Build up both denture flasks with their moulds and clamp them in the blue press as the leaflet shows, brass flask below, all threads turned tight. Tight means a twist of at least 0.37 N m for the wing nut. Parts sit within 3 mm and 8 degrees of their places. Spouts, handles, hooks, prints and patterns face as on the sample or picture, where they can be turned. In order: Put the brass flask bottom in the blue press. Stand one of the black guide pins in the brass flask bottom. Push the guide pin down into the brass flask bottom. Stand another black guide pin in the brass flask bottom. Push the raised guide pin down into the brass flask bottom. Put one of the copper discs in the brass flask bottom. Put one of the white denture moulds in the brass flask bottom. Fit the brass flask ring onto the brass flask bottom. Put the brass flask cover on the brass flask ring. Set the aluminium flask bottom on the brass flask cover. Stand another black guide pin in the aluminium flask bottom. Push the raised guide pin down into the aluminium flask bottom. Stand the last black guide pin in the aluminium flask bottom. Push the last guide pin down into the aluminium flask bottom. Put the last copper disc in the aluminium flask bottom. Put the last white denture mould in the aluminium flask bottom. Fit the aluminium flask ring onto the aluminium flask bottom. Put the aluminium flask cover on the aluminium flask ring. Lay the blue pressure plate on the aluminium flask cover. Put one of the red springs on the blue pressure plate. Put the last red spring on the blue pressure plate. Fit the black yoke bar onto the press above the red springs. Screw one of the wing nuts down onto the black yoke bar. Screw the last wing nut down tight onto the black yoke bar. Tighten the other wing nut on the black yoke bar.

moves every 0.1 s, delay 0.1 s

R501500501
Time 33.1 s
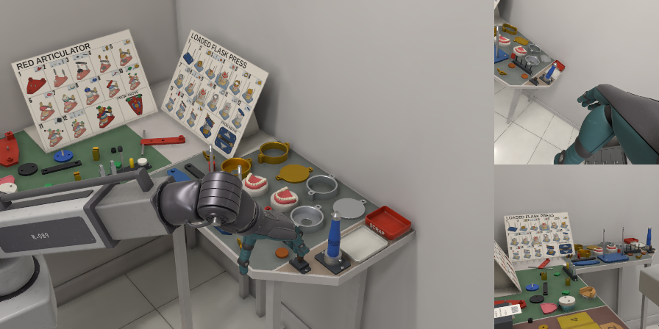C535 R506717483500600500583500555093t515490622i521603619m504605623r487605619l472601598e465677474

R501501501
Re500500500
hold
Re499498500
Re499498501
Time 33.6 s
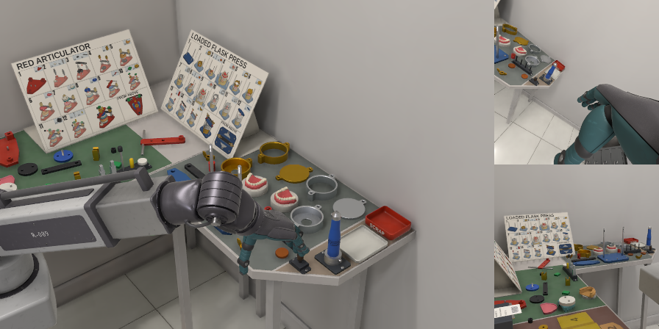C535 R506717483500600500583500555093t515490622i521603619m504605623r487605619l472602598e465677474

Re499497500
Re498497500
Re498497500
Re499497501
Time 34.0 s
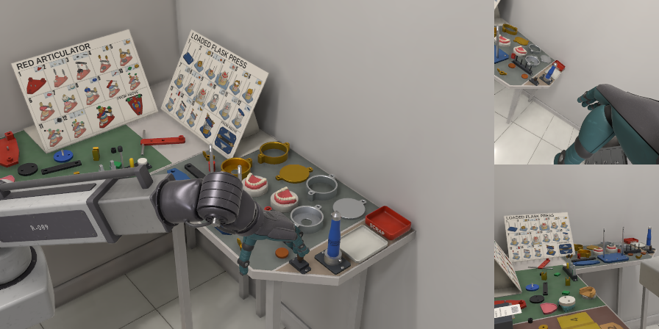C535 R506717483500600501583500555093t515490622i521603619m504605623r487605619l472602598e464676474

Re499497501
hold
Re499498501
R500499501
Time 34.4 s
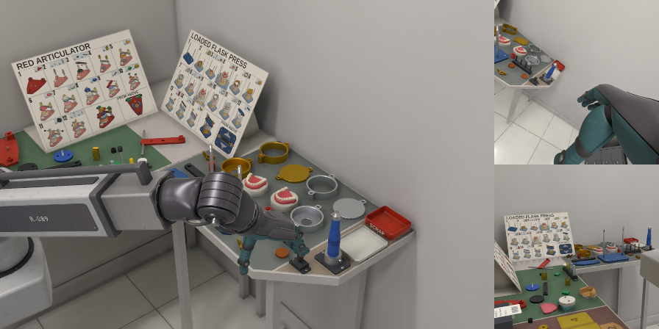C535 R506717483500600500583500555093t515490622i521603619m504605623r487605619l472602598e464675474

hold
R501500501
hold
hold
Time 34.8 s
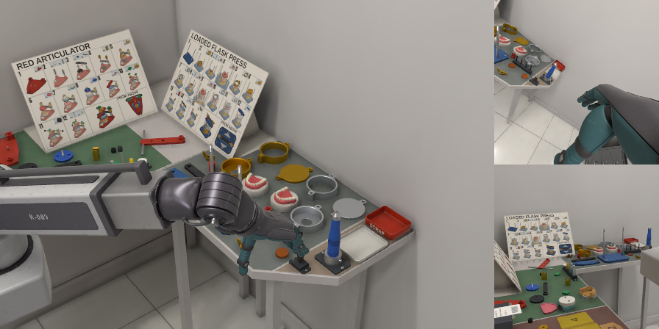C535 R506717483500600500583500555093t515490622i521603619m504605623r487605619l472602598e464675474

hold
Rm500499500
Ri498500500m500485501r500493502l500498501
Ri496500500m500461494r500464501l501481507
Ri495500500m501443477r501442485l504457503
Rm502449466r503440464l509440482
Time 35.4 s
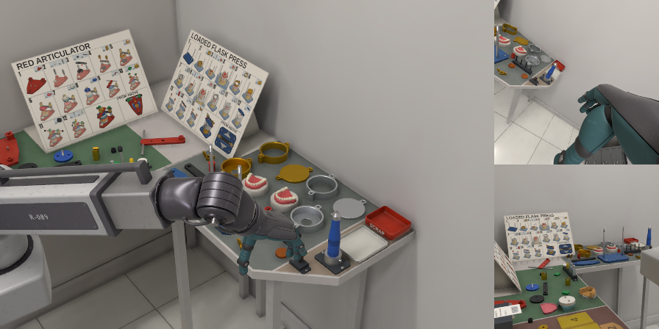C535 R506717483500600500583500555086t515490622i518603619m504577621r487582623l472590603e464675474

Rm502471471r504462462l509452467
Rm501489484r503484473
Rm501497493r501496488l502495487
Rr500499495l501499498
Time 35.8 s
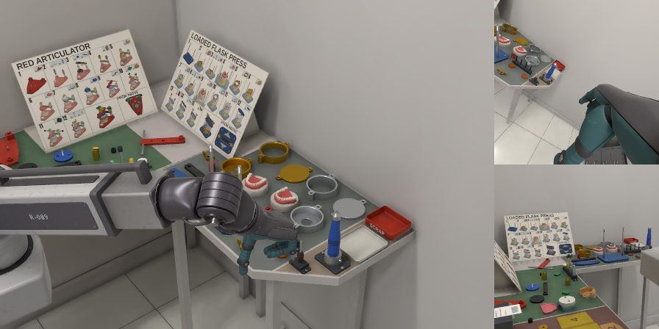C535 R506717483500600500583500555065t515490622i516603619m506537589r491532582l481534575e464675474

R500501508l501499498
R499502518500501500500r500499498
R498503529499502500500l501499498
R497504538499503500500r500500498l501500498
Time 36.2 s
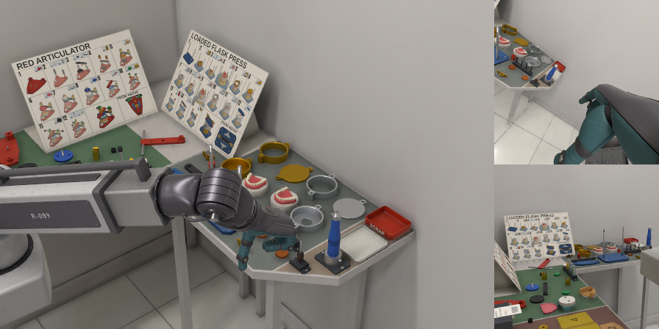C535 R505718488500600500584500554065t515490622i516603619m507536587r491531579l481532572e463675477

R497505544499503499500r500500499l501500499
R497506546499503499500
R496506546499503500500
R496505546500503500500
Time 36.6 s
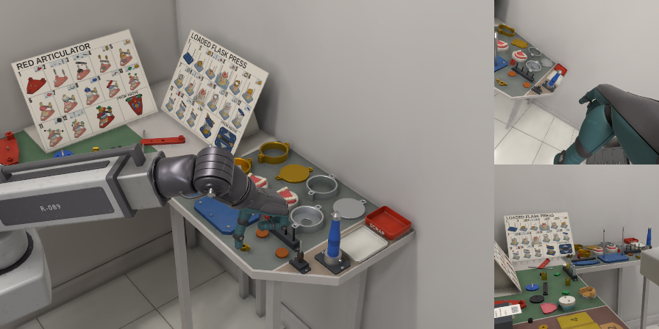C535 R504720505501600498586500550065t515490622i516603619m507536587r491531578l481532571e459677493

R496505546500502499500
R497506546500503499500
R497506546500503500500
R498505545499503500500
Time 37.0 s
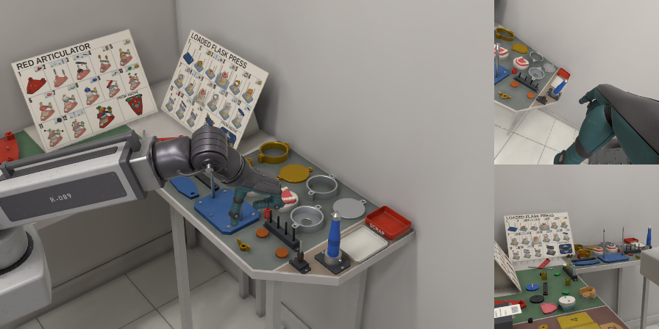C535 R502722524501600498589500546065t515490622i516603619m507536586r491531578l481532571e456679509

R500505546499503499500
R500506547500503499500
R499506546500502500500
R498506545500502500500
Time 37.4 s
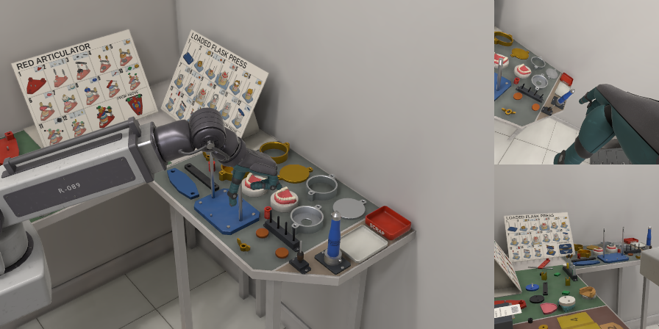C535 R501724543502600496590500543065t515490622i516603619m507536586r491531578l481532571e454681526

R496506546500503499500
R493506545500503499500
R492505545499503500500
R493505544499503500500
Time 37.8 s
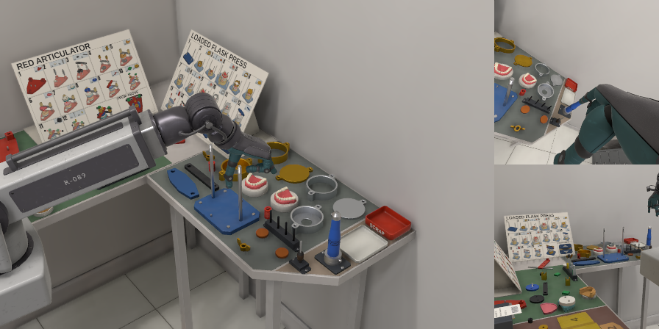C535 R499727562502600495592500539065t515490622i516603619m507536586r491531578l481532571e451683542

R495505544500503500500
R496506545500503500500
R496506545500502500500
R496506545500502499500
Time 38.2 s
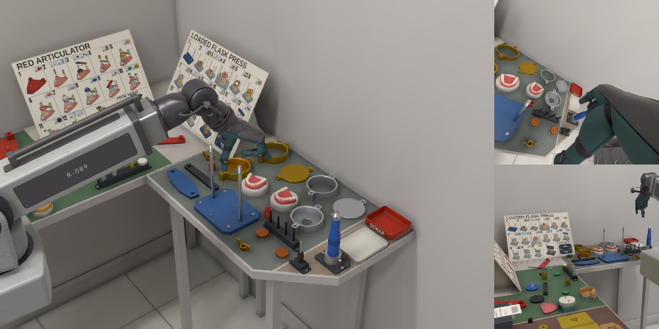C535 R496729581502600494594500534065t515490622i516603619m507536586r491531578l481532571e449685559

R496506545499503499500
R497506545499503500500
R497506545500503500500
R496505545500503500500
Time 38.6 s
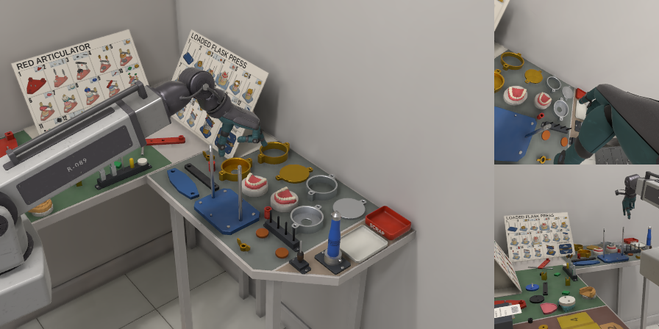C535 R495731600502600492595500530065t515490622i516603619m507536586r491531578l481532571e448686576

R496505545500503500500
R497506544500503500500
R497506544499502500500
R496506545499502500500
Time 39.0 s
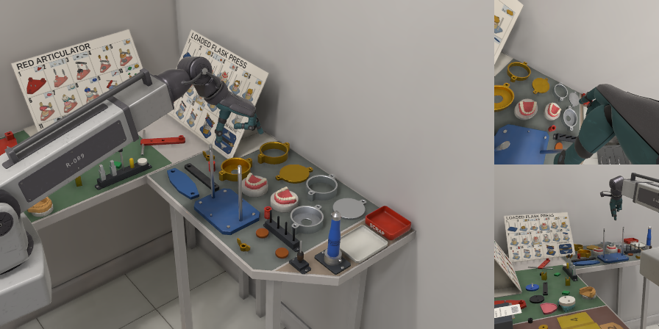C535 R493734619502600491597500526065t515490622i516603619m507536586r491531578l481532571e448688594

R496505544500503500500
R497505544500503500500
R497507544500503499500
R496509544500503500500
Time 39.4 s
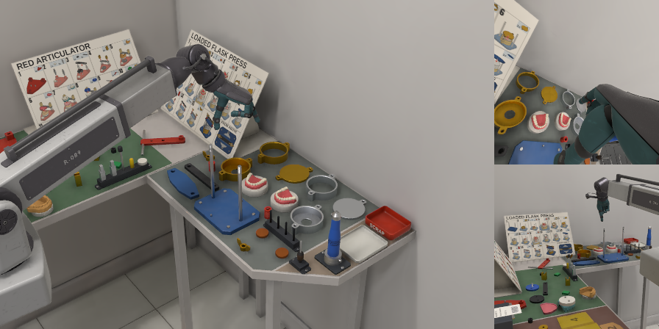C535 R491736638502599490598500522065t515490622i516603619m507536586r491531578l481532571e447689613

R496513542500503500500
R497519539499502500500
R498527534499502500500
R499533527
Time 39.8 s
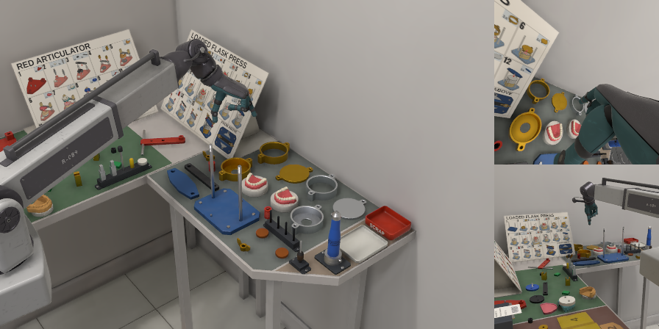C535 R489743655502599488598500518065t515490622i516603619m507536586r491531578l481532571e446694631

R499538519501501500500
R499542511
R500544505
R501544502500500500500
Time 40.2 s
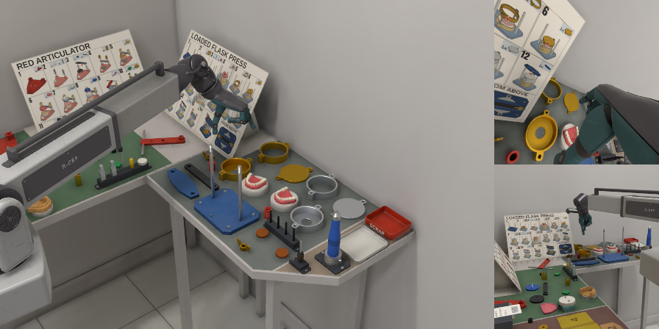C535 R488759662502599488599500516065t515490622i516603619m507536586r491531578l481532571e446708640

R501545500
R500545499
R500538499
R501528499
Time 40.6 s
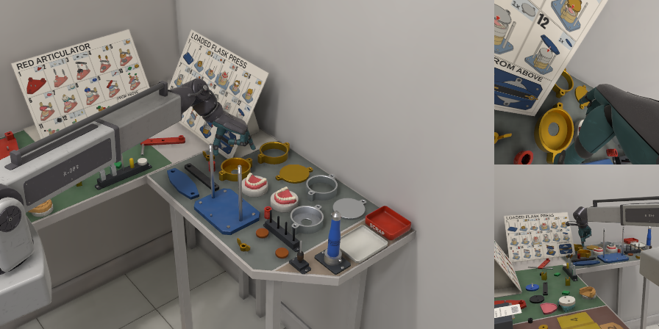C535 R488778663502599488599500516065t515490622i516603619m507536586r491531578l481532571e446724641

R501517499
hold
hold
hold
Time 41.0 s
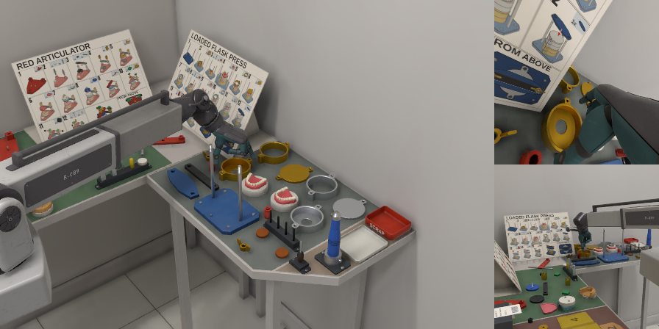C535 R488784663502599488599500516065t515490622i516603619m507536586r491531578l481532571e446731641

hold
hold
R502499499
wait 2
R500501500
R500507500
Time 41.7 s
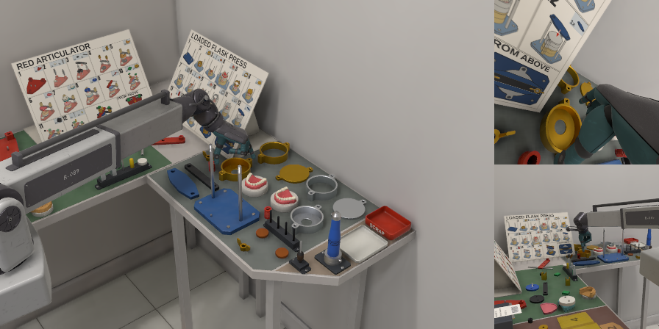C535 R489784663502599488599500516065t515490622i516603619m507536586r491531578l481532571e446731641

R501514499501500499500
R501517499
R501515499
R501508499
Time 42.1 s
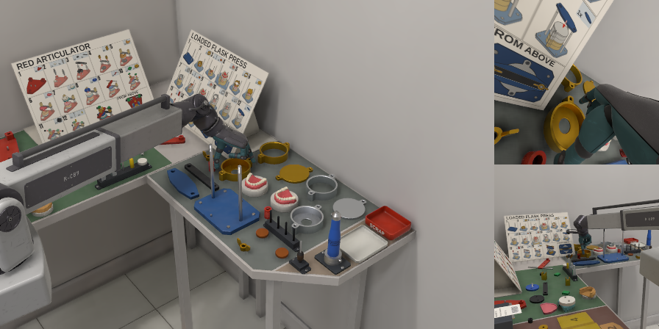C535 R489789663503599489599499516065t515490622i516603619m507536586r491531578l481532571e446735640

R501503499
hold
hold
Rt500504500i499497501
Rt500507500i499494502
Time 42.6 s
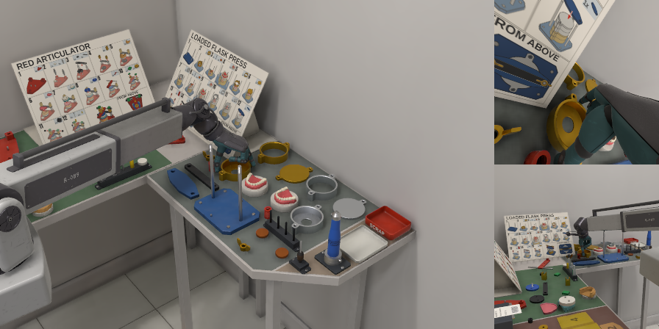C535 R489791663503599489599499516065t515490622i516603619m507536586r491531578l481532571e446737640

Rt500507500
Rt500505500i500496501
Rt500504501i500496501
Rt500515501i500485503m500499497r500499497l501500497
Rt501526500i501475503m500498496r500499496l502499496
Rt501530500i501472503m500498496r500499496
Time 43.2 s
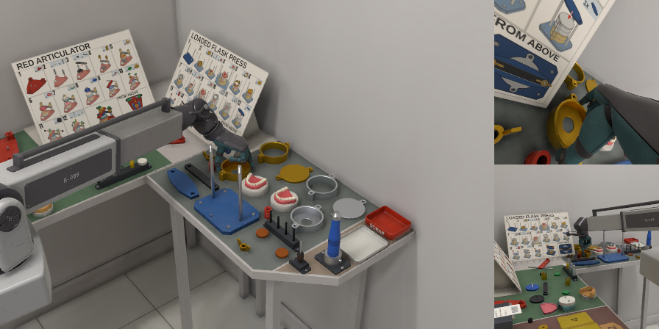C535 R489791663503599489599499516056t515497622i515598620m507536586r491531578l481532570e446737640

Rt501530499i501472502m500498496r500499496l502500496
Rm500498496r500499496l502500496
R501494499m500499496r500499496l501499496
R501484499m500499496r500499496l501499496
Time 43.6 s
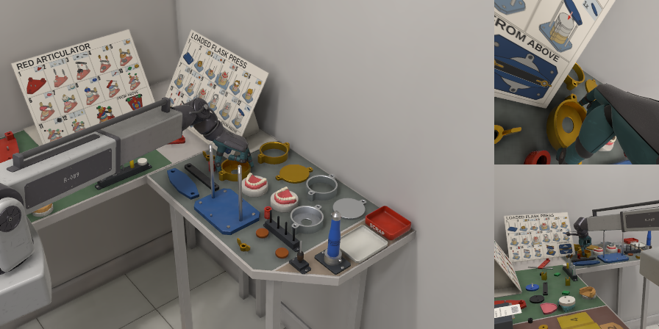C535 R489791663503599489599499516053t515497622i515597620m507533580r492530573l483531564e446737640

R501468499i502473502m500499496r500499496l501499496
R500452499m500499496r500499496
R500444499m500499496r500499496l500500498
R500440498m500500496r500500496l500501498
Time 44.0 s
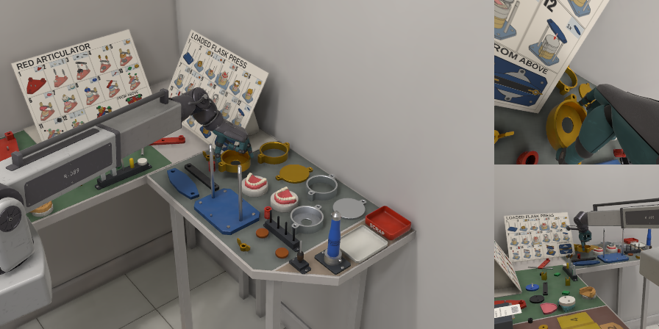C535 R489780662503599489599499516052t515497622i515597621m507532576r492528569l484530559e446727640

R500442494
R499443487
R497447477m500500498r500500497
R496452467500501500500
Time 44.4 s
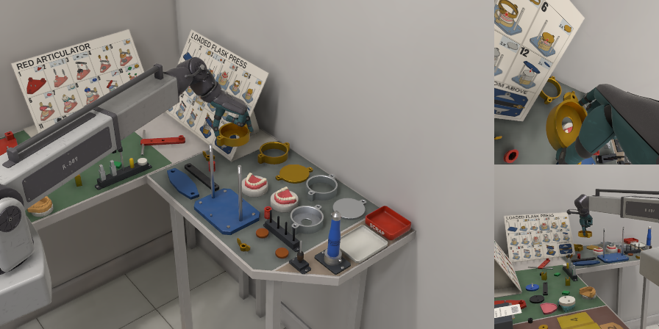C535 R488755660503599489599499516052t515497622i516597621m507532572r492528566l483531557e445706637

R495461458
R494471450
R494478447
R494481444
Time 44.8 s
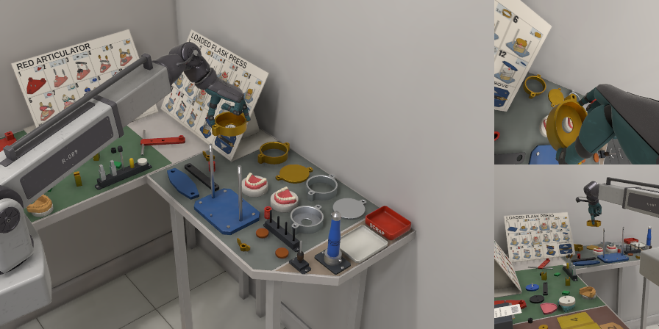C535 R486739644503599490599499516052t515497622i516597621m507532570r492528565l483531557e442693622

R493484444499501500500
R493486444
R495502455
R498530476
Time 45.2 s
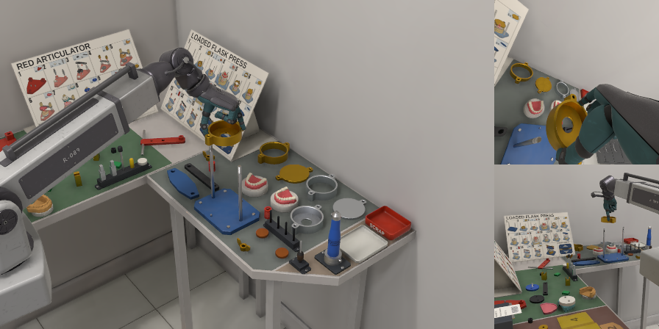C535 R482732620503599489599498515052t515497622i516597621m507532570r492528565l483531557e437687600

R501551493
R502557500
R501558501
R501558501
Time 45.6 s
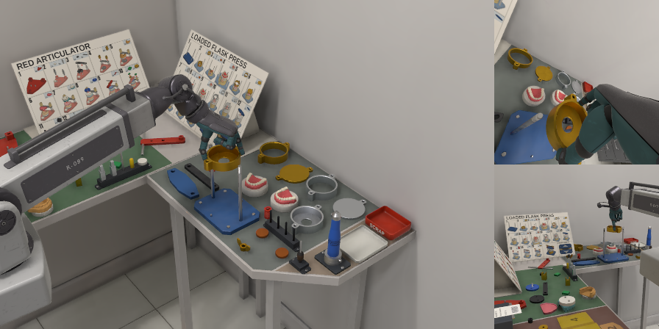C535 R482750614503599489599499515052t515497622i516597621m507532570r492528565l483531557e436702595

R501555500
R501554500
R501545500
R501532500
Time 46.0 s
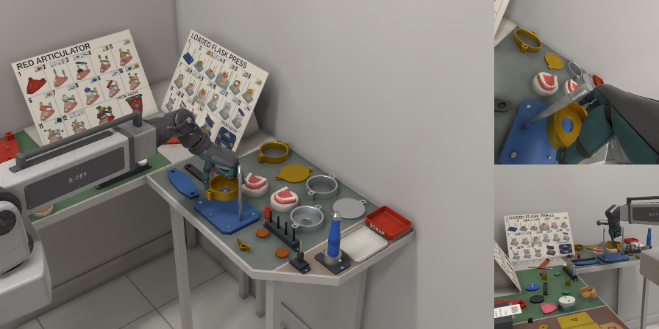C535 R482774614503599489599499515052t515497622i516597621m507532570r492528565l483531557e436722595

R500518500
R500507500t502531499r500501498
hold
hold
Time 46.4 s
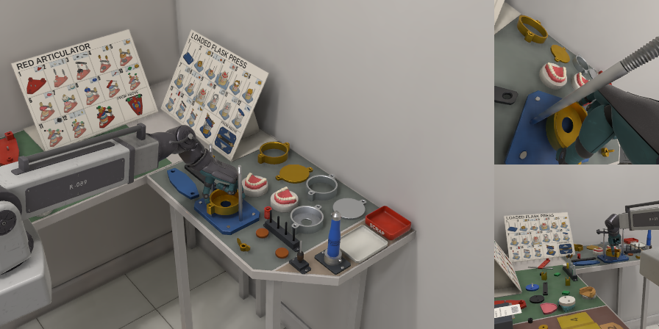C535 R482784615503599489599498515052t515497622i516597621m507532570r492528565l483531557e436730595

R501499499500499500500
R503501499499497500500
R503503500499497500500
R502504500
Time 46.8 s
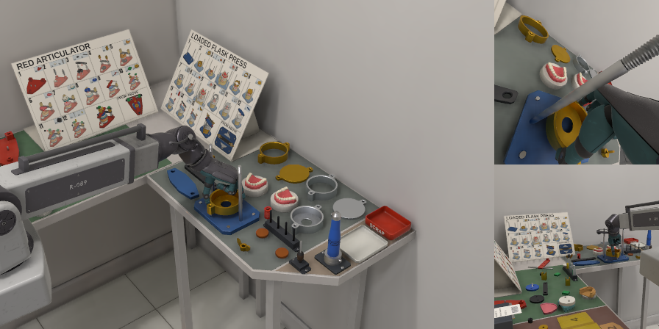C535 R482784614504599488599498517052t516497623i516597621m507532570r492529564l483531557e436730595

R501504500500499500500
R501504500
R501504500
R500504499
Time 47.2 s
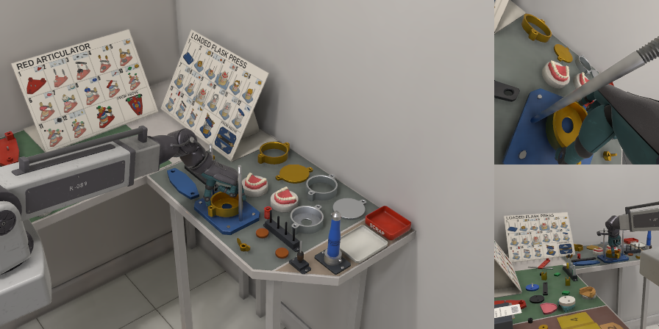C535 R483786615504599488598499519052t517497623i515597621m507532570r492529564l483531557e437732595

R501503499
Rt498531498i502474502
hold
hold
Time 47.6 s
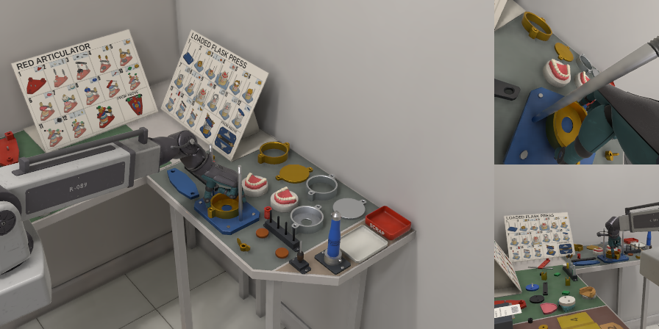C535 R482787614504599488598499518052t518497622i515597620m507532570r492529564l483531557e437733595

Rt493492499i499508497
Rt493489499
Ri499509497
R501501500i502505499
Rt499501500i504500501
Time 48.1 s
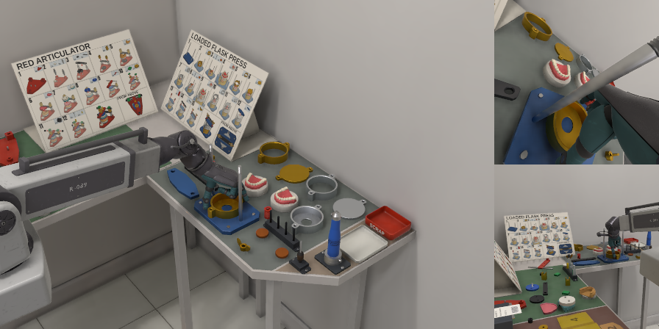C535 R483787615504599488598499518067t511487622i514605617m507532570r492529564l483531557e437733595

Rt500503500i506498501
Rt500503500
Ri503499501
Ri501497501
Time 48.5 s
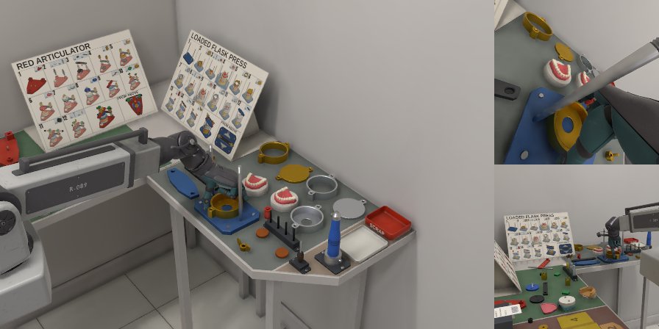C535 R483788615504599488598498519063t511490622i520604618m507532570r492529564l483531557e437733595

Ri501497501
Ri501500500
Ri501500500
R501498499t504502501i494500500m500504517r499502514l499501514
R501489499t504506501i494497501
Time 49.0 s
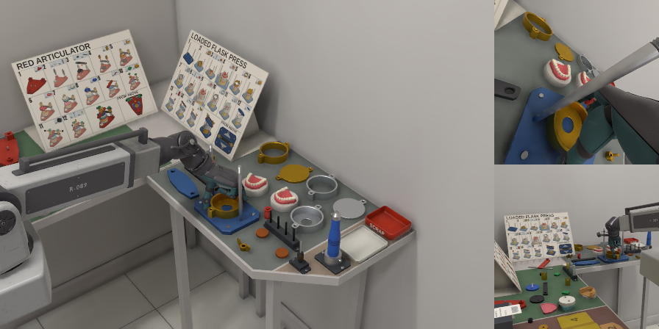C535 R483788615504599488598498519062t511490622i521602619m507532571r492529565l483531557e437733595

R501477499t503509500i495494501
R501462500t502511500i499491502
R501450500t501510500i500491502
R501444499t500510500
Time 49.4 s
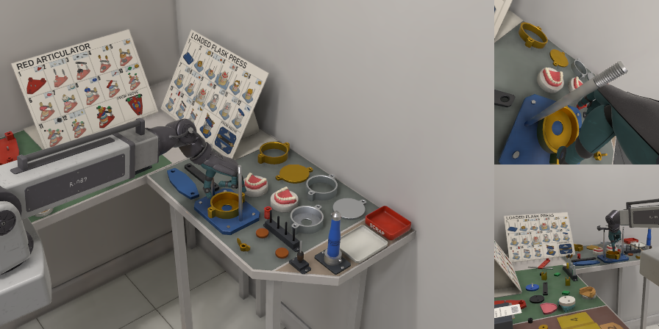C535 R483776615504599488598498519050t515500622i515594621m507536587r491531579l482532570e437725595

R501442499t500510500i500495501
R503441498t500509500i500493501
R507442494t500507500i500491501
R518452485501500501500t500505500i500489501
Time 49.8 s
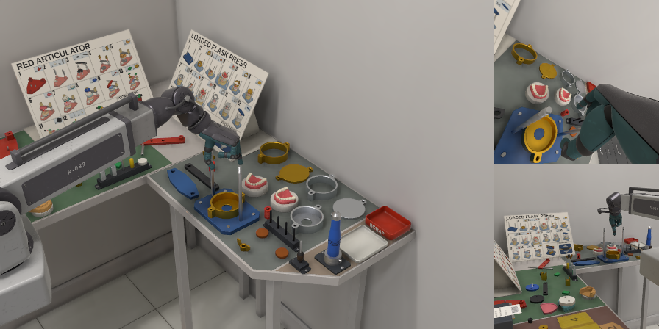C535 R483751614504599488598498519034t515512622i515586622m507536587r491531579l482532570e437706594

R530465476502499501500t500504499i500489500
R539486468503498501500t500504500i500489500
R544506464504498501500t500505500i500492500
R545518463504499501500t500506500
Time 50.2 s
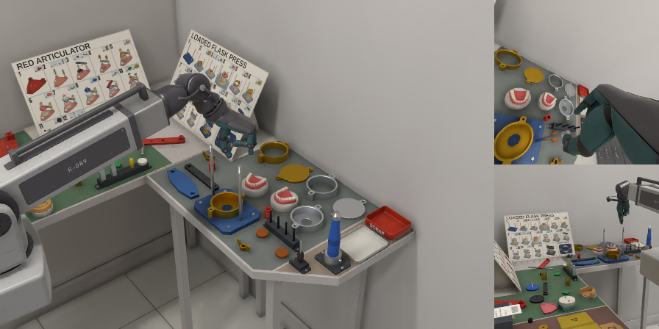C535 R495740603502600491598499521022t515517622i516573623m507536587r491531579l482532570e446693586

R544522464503499501500t500507500i500495500
R543524465503498500500t500507500i500495500
R542525465503498500500t500504500
R539530467503499500500t500504500
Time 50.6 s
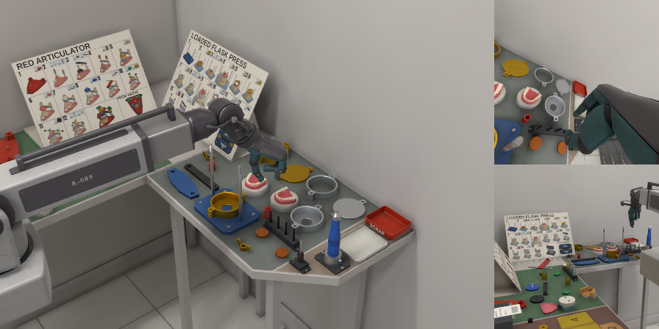C535 R513749589501600497597500523011t515525622i516566623m507536587r491531579l482532570e463700572

R535537471503499501500t500503499i500496499m500500499r500500499
R526544480t501511497i502488498m500499497r500499497l501500498
R517547487501500500500t500502500i500501500m499500500r500500499l500501501
R507539495501500499500t500507498i500496499m500500499r500500498l501500500
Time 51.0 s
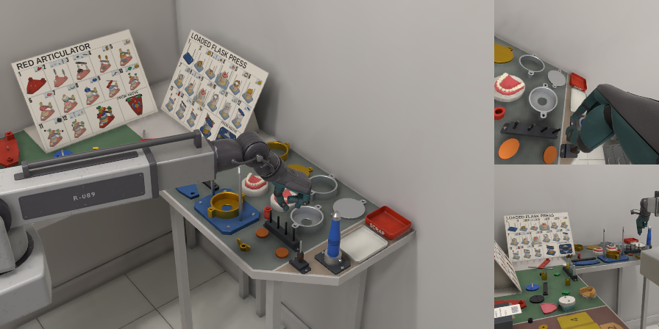C535 R526766578499600500597500524000t516532621i517558622m507536585r491531578l482532569e476713560

R502527498t499497501i498507501m500501502r500501500l500501502
R500514500i499505501
hold
Rt500498501
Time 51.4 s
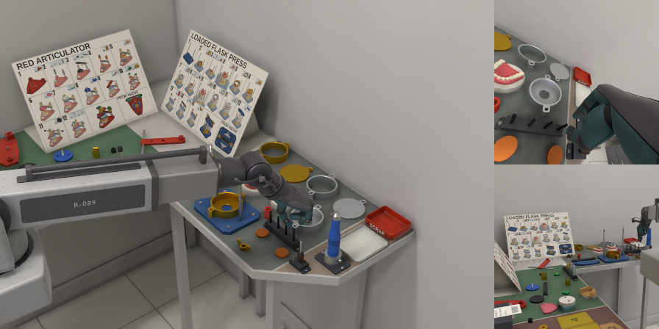C535 R527776577500600501597499524005t515531621i515565623m506536587r491532578l482532570e478723559

hold
hold
hold
R501501500
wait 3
R500507500
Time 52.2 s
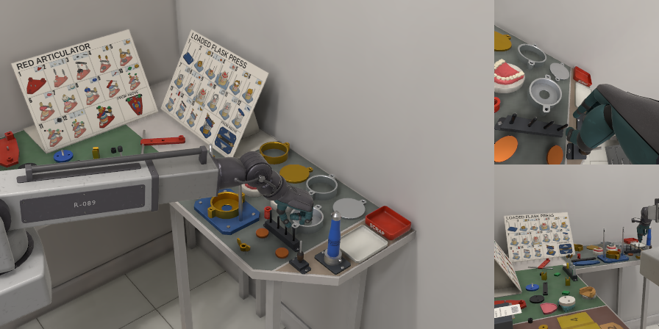C535 R527776577500600501597499524007t515530622i515566623m506537587r491532578l482533570e478723559

R499514499499499500500
R500516499
R501514499
R501509499
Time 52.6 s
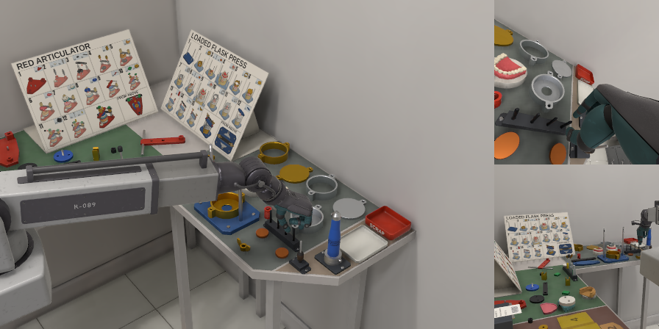C535 R527780577500600500597500525007t515530622i515566623m506537587r491532578l482533570e478727559

R500504500
hold
hold
Rt506507500i504498500
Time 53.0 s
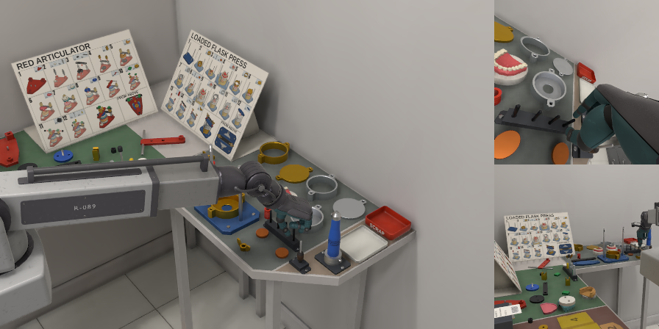C535 R527782577500600500597500525007t515530622i515566623m506537587r491532578l482533570e478729559

Rt506510500i505490498
Rt504508500
Ri502493499
Ri501496499
